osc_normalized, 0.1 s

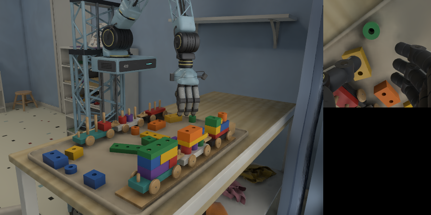R 592 -152 76, 1 -2 -100, 76 -65 2, 54, tips 0 -40 176, 30 38 178, 0 38 178, -30 38 178. Base. Camera 1096 -1063 357, -54 80 -26, 82 57 2

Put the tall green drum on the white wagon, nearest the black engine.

[0.037, 0.075, -0.021, 0.005, 0.004, 0.083, 0.28, 0.000, 0.000, 0.000, 0.000, 0.000, 0.000, 0.000, 0.000, 0.000, 0.000, 0.000, 0.000, 0.000, 0.000, 0.000]
